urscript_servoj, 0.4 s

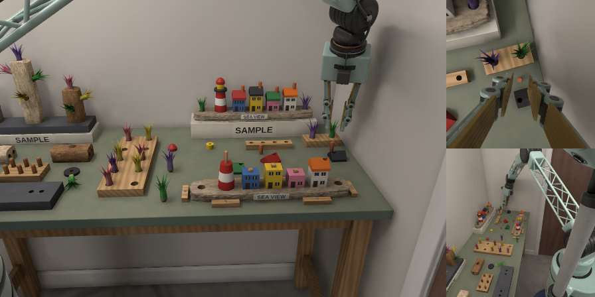R joints 12 56 75 14 38 -45, 1041 -163 108, 24 10 -96, 39 -92 0, 29. Torso joints 144. Base. Camera 55 -567 544, 67 58 -46, 66 -76 -1
servoj([0.2105, 0.9694, 1.3008, 0.2486, 0.6673, -0.7911])
rq_move(213)
set_torso([0.144])
set_base([0.000, 0.000, 0.0000])

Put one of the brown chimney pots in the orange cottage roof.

servoj([0.2103, 0.9729, 1.3017, 0.2472, 0.6617, -0.7820])
rq_move(220)
set_base([0.000, 0.000, -0.0002])
